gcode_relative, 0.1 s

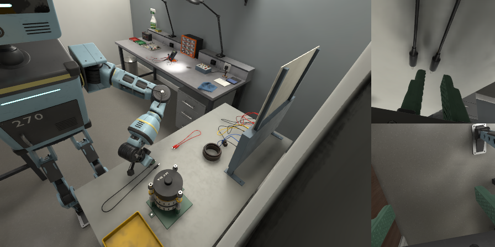R 31 -448 717, -1 2 -100, 0 100 2, 110. L 396 311 791, -7 55 -84, -99 -14 -1, 22. Base. Camera 882 12 1563, -50 56 -66, 69 72 9

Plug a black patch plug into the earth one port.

T2 G91 G1 X0.0 Y0.2 Z-3.5 A-0.2 B0.4 C-0.4 S19.4
